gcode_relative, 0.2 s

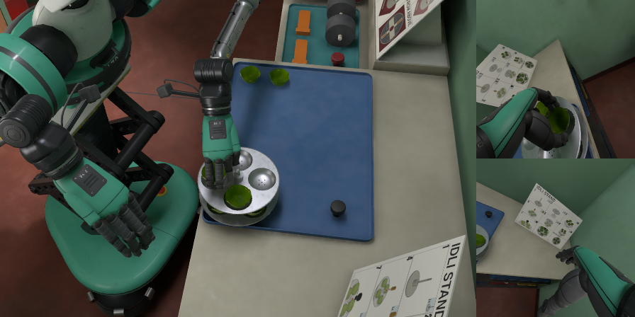R 447 -395 319, 0 0 -100, 99 -10 0, 96, tips 15 -12 123, 21 106 124, 4 106 125, -13 107 122, -28 104 102. L 460 -111 115, -1 0 -100, -54 84 0, 52, tips 15 -13 125, 24 -80 126, 6 -79 125, -10 -40 65, -22 -39 58. Base. Camera 827 -714 1073, -28 54 -79, 90 44 -1

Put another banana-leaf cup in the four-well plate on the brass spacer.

T2 G91 G1 X0.1 Y0.8 Z-6.8 A0.0 B0.0 C0.0 S49.2
